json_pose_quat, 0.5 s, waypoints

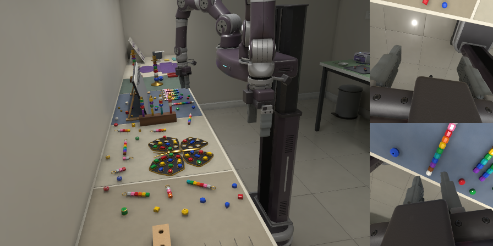R 265 -448 118, -5 8 -100, 59 -80 -10, 31. L 162 491 241, 0 0 -100, 0 -100 0, 94. Base. Camera 470 1239 599, -10 -91 -40, -99 14 -6
{"right": {"position": [0.265, -0.448, 0.118], "rotation": [0.047, -0.948, -0.314, 0.013], "gripper": 0.031}, "left": {"position": [0.162, 0.491, 0.241], "rotation": [0.002, 1.000, 0.000, 0.000], "gripper": 0.094}, "base": [0.000, 0.000, 0.000]}

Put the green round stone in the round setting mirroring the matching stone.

{"right": {"position": [0.227, -0.596, 0.053], "rotation": [0.003, -0.950, -0.314, -0.002]}, "left": {"position": [0.162, 0.490, 0.241], "rotation": [0.001, 1.000, 0.000, 0.000]}}
